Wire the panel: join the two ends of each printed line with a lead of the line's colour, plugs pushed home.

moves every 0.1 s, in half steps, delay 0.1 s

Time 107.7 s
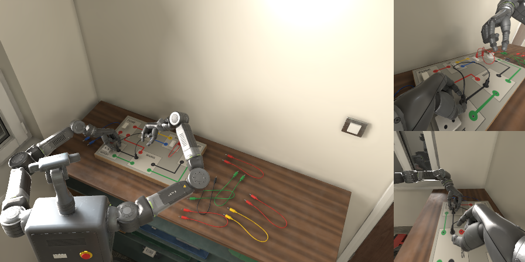C548 R442841544457581460429497570012t515528625i515565626m507544574r490540566l479539560e504831479 L400867557549577459430507429008t515470624i515436626m507458570r490459564l479461558e302844507

L504484494m500500502r500500502l500500502
L505474493m500499502
L505474493
hold
Lm500499501
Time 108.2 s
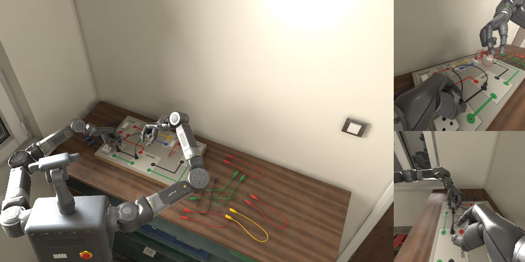C548 R442841543457581460429497570012t515528625i515565626m507544574r490540566l479539560e504831479 L401864556549577459430507429008t515470624i515437626m507457573r490459566l478461560e302842507

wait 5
R499494498t501498500i500502500 L497494499t500502500i500498500
R505482506t501493500i500508500 L489484505t500508500i500492500e501486502
R513464513t500493500 L479468513t501510500i500490500
R522444522 L468452521
R528436524 L462440526
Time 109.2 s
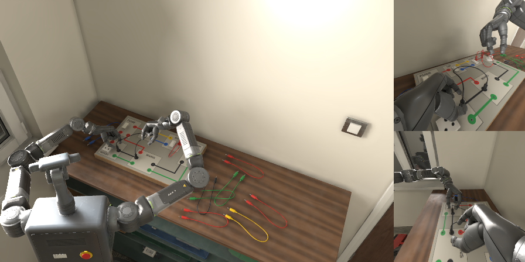C548 R444837545457581460429497570021t515522625i515572626m507544574r490540566l479539560e502829481 L399861558549577459430507429020t515478625i515429626m507456574r490459566l478461560e302839508

R520452517 L456430533t500501500i500499500
R508478507503502496500t500505500i500496500 L456424533t500495500i500504500
R495498498509510491500t500507500i500494500 L471430526498492501500t500494500i500506500
R488504495517518485500i500494500e521492470 L487440518498484501500i500506500
R487508491521526479500t500504499i500496499 L499454521497478504500t500497499i500504499
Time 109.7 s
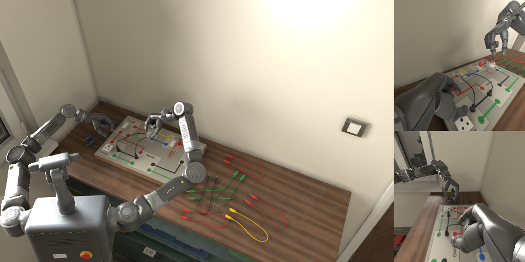C548 R447830549458583464432497573016t515526625i515569626m507544574r490540566l479539560e502826482 L390845566550576460432506427016t515475624i515431626m507456574r490459566l478461560e303831508

R484510490520528477500t501512497i501488497m500500498r500500498l500500498 L503464528496478502500t500489497i501512497m500500498r500500498l501500498
R483512493520528477500t500503499i500496499m499500500r499500500l500500499 L503480523496484502500t500499499i500503499m500501500r500501500l501500500
R484512495520528477500t501507498i501492498m500500498r500500498l500501498 Lt500492498i501509498m500500499r500500498l500500499
R483510493519528475500t499494502i499505502m500500501r500500501l500500501 L498496501t499504502i499495502m500500501r500500501l500500501
R482508491517528476500 L498496496t500499500i500501500r500500499l500500499
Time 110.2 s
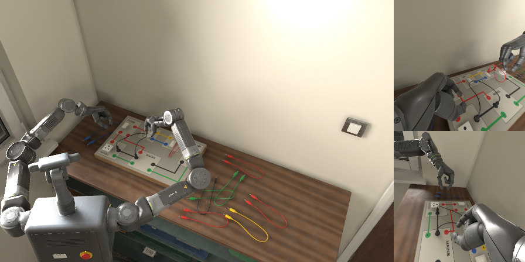C548 R444834549470594487449496586002t516534623i516559624m506544573r490540565l478539558e506825474 L391840571554576464442503419004t516467622i516441624m507456573r490460565l479461559e305827508

R482508491516526474500 Lt500505502i499494502r500500501l500500501
R483510493515526472500t500498500 Lt500503501
R482512496512528471500l501500500
R480510496511528472500
R480510496511528472500
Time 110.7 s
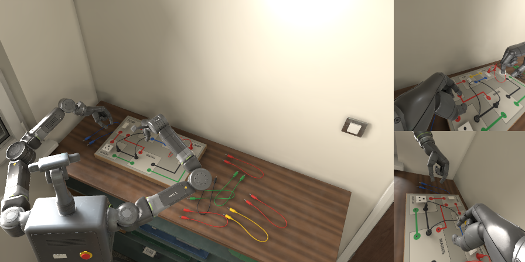C548 R441837548490599503469494595011t515528624i515565626m506544574r490540566l479539560e505822475 L391839571554576464442503419012t515472625i515435626m507456574r490460566l478461560e305826508

R481510494509526473500
R488506495506518481500
hold
hold
hold
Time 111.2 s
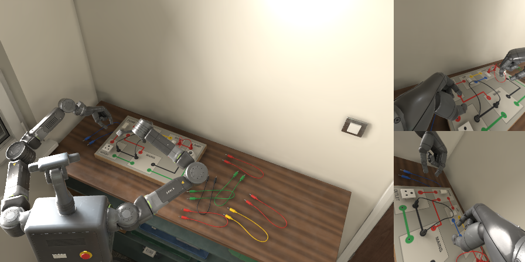C548 R439839548506600508482493598011t515528624i515565626m506544574r490540566l479539560e503820479 L391839571554576464442503419012t515472625i515435626m507456574r490460566l478461560e305826508

B500500505
B501499518
B502499537
R496498500 B502498554
B502498563
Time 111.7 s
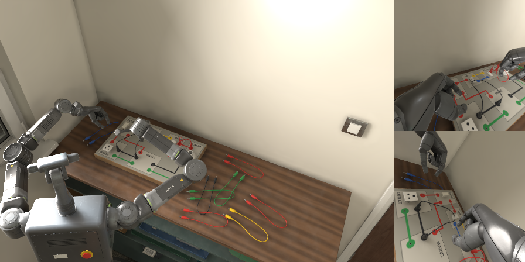C548 R431839552505600508475493597011t515528624i515565626m506544574r490540566l479539560e497820491 L381839571556576468447503415012t515472625i515435626m507456574r490460566l478461560e298826502

B502498562
B503499554
B502499538
B501500519
hold
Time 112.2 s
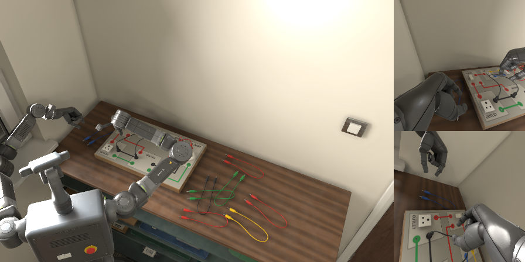C548 R405839560504600509458494591011t515528624i515565626m506544574r490540566l479539560e484820510 L353839570561576479464503407012t515472625i515435626m507456574r490460566l478461560e285826488

hold
hold
hold
hold
R496504500495490507500 L511498468500490500500
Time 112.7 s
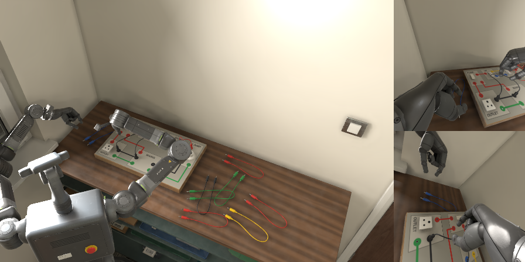C548 R405839560504600509458494591011t515528624i515565626m506544574r490540566l479539560e484820509 L353839570561576479464503407012t515472625i515435626m507456574r490460566l478461560e285826488

R494512501491480513500 L527498437500478500500
R494516501488472520500 L537498412498468501500
R496514500486468521500 L537500410498462501500
R499514503481468521500 L537502410498458501500e453440452
R500514504481468521500 L538506411497458499500e470434459
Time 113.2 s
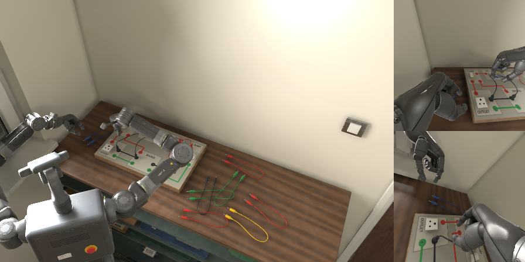C548 R404842560490600499442495582011t515528624i515565626m506544574r490540566l479539560e487824507 L360840556563577492485503401012t515472625i515435626m507456574r490460566l478461560e271820478

R497516504480468519500 L538508411496458497500e487436469
R499516503480468519500 L538510411495458498500
R497516504479468517500 L539514413497458499500
R497514504479470515500 L537518419497460499500
R497516504478470513500 L532526430499470498500
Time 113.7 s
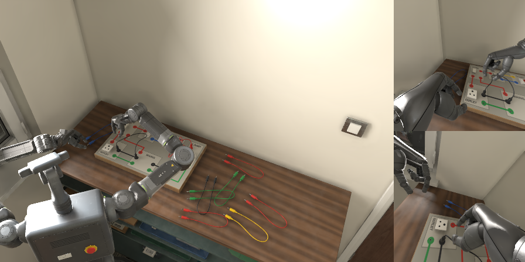C548 R403846561478595479424497564011t515528624i515565626m506544574r490540566l479539560e486829508 L369843536563577513519501402012t515472625i515435626m507456574r490460566l478461560e271808474

R499516503475468513500 L524530445499480498500
R496516502475468513500 L512524467
R496516502475468513500 L505510484
R496516502476470510500
R496516502475470508500
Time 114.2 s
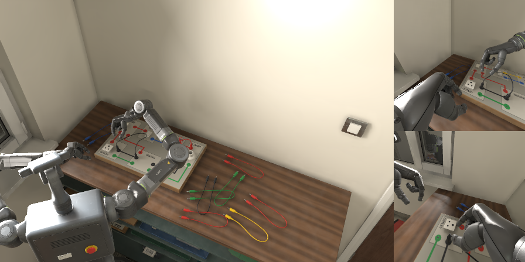C548 R403850561477586455410498543011t515528624i515565626m506544574r490540566l479539560e478833515 L373848527561576520531500405012t515472625i515435626m507456574r490460566l478461560e274809477

R498522501476472505500
R498524501479476504500
R497518499487484502500
hold
hold
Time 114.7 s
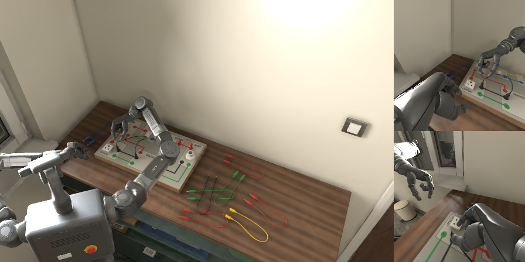C548 R403855562483576438403500525011t515528624i515565626m506544574r490540566l479539560e470836521 L373848527561576520531500405012t515472625i515435626m507456574r490460566l478461560e274809477

hold
R497520486e511502495
R495542476
R495550471
R494538474
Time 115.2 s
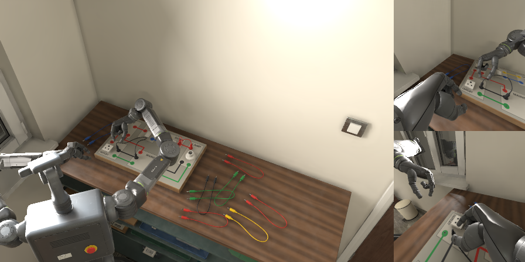C548 R402860559484577438403500525012t515528624i515565626m506544574r490540566l479539560e473837519 L373848527561576520531500405012t515472625i515435626m507456574r490460566l478461560e274809477

R495520485
hold
R498498496
hold
hold
R498498496
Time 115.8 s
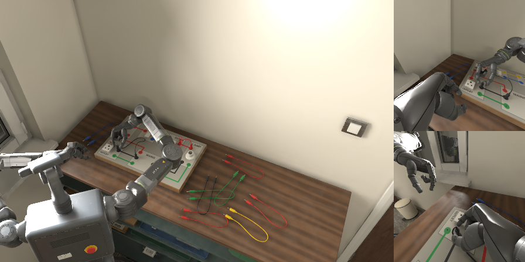C548 R402864556484577438403500525011t515528624i515565626m506544574r490540566l479539560e474839518 L373848527561576520531500405012t515472625i515435626m507456574r490460566l478461560e274809477

R496498497t500502500i500496499
Rt500505500i501493499
hold
R498498496t499504500i500496500
Rt500504500i500501500
Rt500504500
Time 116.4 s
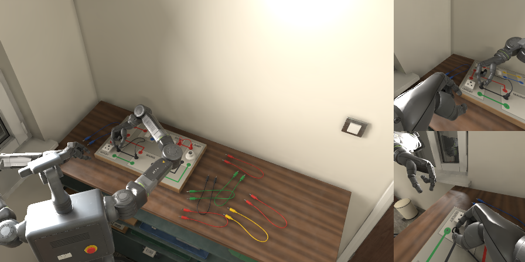C548 R401864556484577438403500525004t515533624i516559625m506544574r490540566l479539560e474839518 L373848527561576520531500405012t515472625i515435626m507456574r490460566l478461560e274809477

Rt500505500i500502500
Rt501509497i501491497m500500499r500500499l500500499
Rt502518493i503480493m500500497r500500497l500500498
Rt502519492i503479492l501500497
Rt501512496i502487496m500500497r500500497
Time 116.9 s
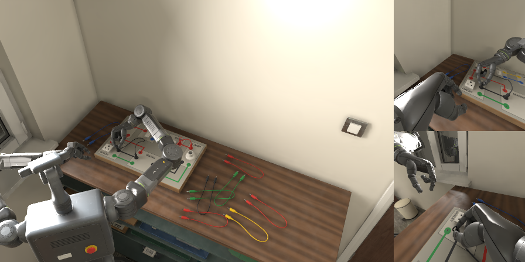C548 R401864556484577438403500525000t516537624i516557624m506544572r490540564l479539558e474839518 L373848527561576520531500405012t515472625i515435626m507456574r490460566l478461560e274809477

R499502498t500505498i501494498m500500497r500500497l501500497
R500506500502498499500t499507498i501493498m500500497r500500497
R500510500502488499500m500500497r500501498l500501498
R497514499499482498500t499504499i501496499
R499518498499496498500m500500501r500501500l500501500
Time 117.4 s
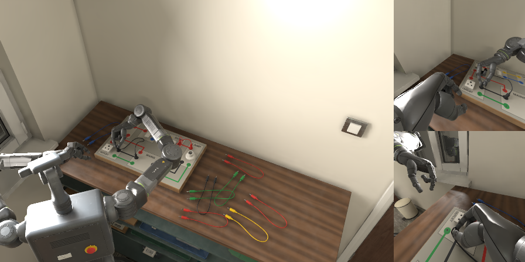C548 R401864557486577438402499521000t517538624i516555624m507544568r490540560l479540554e471839520 L373848527561576520531500405012t515472625i515435626m507456574r490460566l478461560e274809477

R501522497499516498500r500501501l500500501
R506522495502530499500i500496499l500500502
R504516494502528499500m500500501r499500501
R500518496501508497500
R496518497499486498500
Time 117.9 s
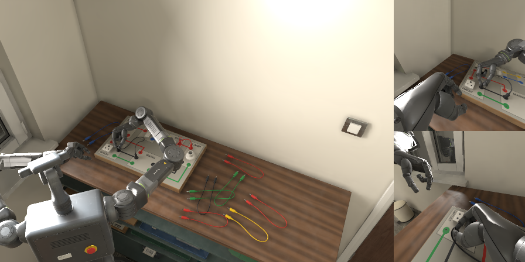C548 R402865557478577440406499534000t517537624i517555624m507544569r490541561l479540556e477840516 L373848527561576520531500405012t515472625i515435626m507456574r490460566l478461560e274809477

R496520497499482498500
hold
hold
hold
R500508496
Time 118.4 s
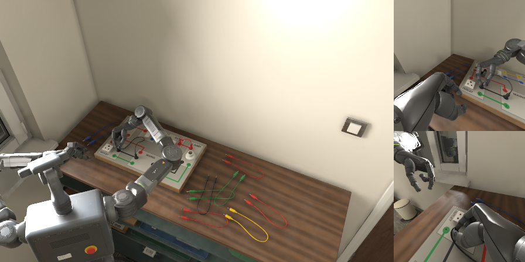C548 R401866557482577438403499526000t519536624i517554624m507544569r490541561l479540556e474840518 L373848527561576520531500405012t515472625i515435626m507456574r490460566l478461560e274809477

R498498496m500500501r500500501
R498498496502500499500t497503499i499500500m500500502r500500502l500499501
Rt497498500i499505501l500500502
R500500496t498495500i499508501m500499503r500499503l500500502
Rt498495500i499509501m500500502r500500502
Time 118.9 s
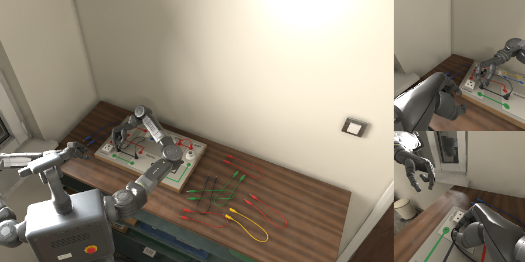C548 R401865557483577439403499526001t517534624i516558625m507544572r490540564l478540558e474840518 L373848527561576520531500405012t515472625i515435626m507456574r490460566l478461560e274809477

Rt498495500m500500502r500500502l501500501
hold
Ri499500500
R500494500t500497501i500503500l500499501 L496496497t500501500i500499500
R503484510t500492501i500508500e492488506 L487484493t500506500i500493500e491486487
R504468521t500491500i500509500e482480513 L475468490t500507500i500492500
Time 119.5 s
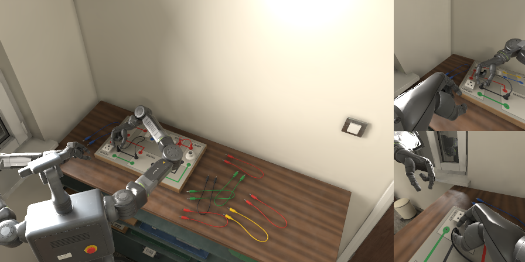C548 R402865557483577439403499526011t515529624i515565625m507544574r490540566l479539559e474840518 L373847527561576520531500405012t515473625i515434626m507456574r490460566l478461560e273808476

R507452532 L462448486
R510438542500500500500 L456440484
R512428550 L467454488
R512428550
R508450534 L496496497
